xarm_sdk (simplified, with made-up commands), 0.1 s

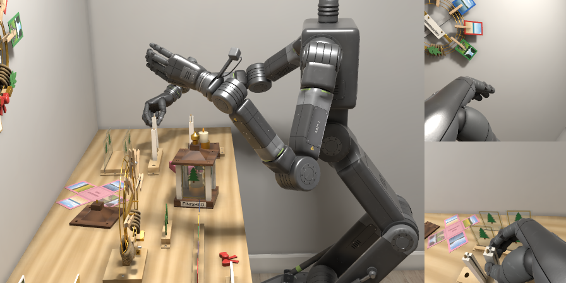R 612 -119 152, -14 74 -66, 98 19 0, 11, tips 15 34 124, 24 60 125, 7 60 126, -10 40 60, -21 40 54. L 417 353 492, 51 -84 18, -77 -54 -36, 96, tips 15 12 123, 21 -106 124, 4 -106 125, -13 -107 122, -28 -104 102. Base. Camera 44 1840 752, 17 -93 -32, -99 -17 -2
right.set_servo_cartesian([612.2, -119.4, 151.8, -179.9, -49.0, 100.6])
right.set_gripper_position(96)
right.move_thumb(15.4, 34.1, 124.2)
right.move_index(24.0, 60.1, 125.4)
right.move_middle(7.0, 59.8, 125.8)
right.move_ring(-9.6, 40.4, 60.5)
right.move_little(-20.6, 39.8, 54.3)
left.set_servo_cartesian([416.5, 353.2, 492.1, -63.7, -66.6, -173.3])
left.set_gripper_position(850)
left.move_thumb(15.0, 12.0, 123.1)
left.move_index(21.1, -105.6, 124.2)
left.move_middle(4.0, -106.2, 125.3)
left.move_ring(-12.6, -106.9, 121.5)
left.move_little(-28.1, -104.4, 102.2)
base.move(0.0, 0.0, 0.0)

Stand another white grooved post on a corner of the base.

right.set_servo_cartesian([612.4, -119.2, 153.0, -179.9, -49.0, 100.7])
right.set_gripper_position(0)
right.move_thumb(17.2, 51.6, 117.7)
right.move_index(22.5, 51.6, 122.6)
right.move_middle(6.1, 49.9, 121.7)
right.move_ring(-9.6, 41.4, 57.5)
right.move_little(-20.6, 39.8, 52.3)
left.set_servo_cartesian([416.7, 353.5, 492.0, -63.8, -66.6, -173.2])
